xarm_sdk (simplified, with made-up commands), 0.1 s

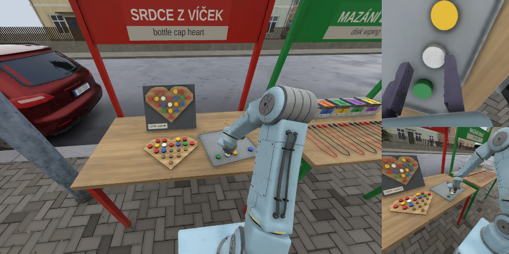R 519 -119 51, 21 -27 -94, -77 -64 1, 41. Base. Camera 25 176 658, 78 -8 -62, -10 -100 0
arm.set_servo_cartesian([518.5, -119.1, 51.2, 179.3, -20.2, -49.8])
arm.set_gripper_position(489)
base.move(0.0, 0.0, 0.0)

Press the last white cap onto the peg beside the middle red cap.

arm.set_servo_cartesian([518.4, -120.1, 34.2, 179.3, -20.1, -49.9])
